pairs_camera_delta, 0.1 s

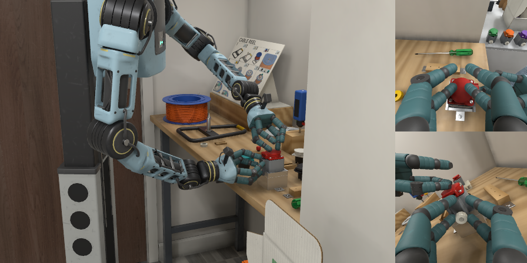R 177 99 1461, 94 -10 33, 30 70 -64, 12, tips 19 -14 131, 19 14 131, -19 17 132, -19 -17 132. L 229 35 1467, 35 75 -56, -91 12 -40, 11, tips 19 14 131, 19 -14 131, -19 -14 131, -19 14 131. Base. Camera 575, -1 -96 -28

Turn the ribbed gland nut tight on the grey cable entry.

R: position x=+4 y=+12 z=-5 rotation rx=+37.8 ry=-4.1 rz=+13.3 grip=+11 thumb thumb_x=+0 thumb_y=-7 thumb_z=+0 index index_x=+0 index_y=+7 index_z=+0 middle middle_x=+0 middle_y=+0 middle_z=-2 ring ring_x=+0 ring_y=-1 ring_z=-2 | L: position x=+0 y=+5 z=+2 rotation rx=+0.3 ry=+0.0 rz=+0.2 grip=+1 thumb thumb_x=+0 thumb_y=+0 thumb_z=+0 index index_x=+0 index_y=+0 index_z=+0 middle middle_x=+0 middle_y=-1 middle_z=+1 ring ring_x=+0 ring_y=+5 ring_z=+2 | base forward=+0 left=+0 turn_left=+0.0
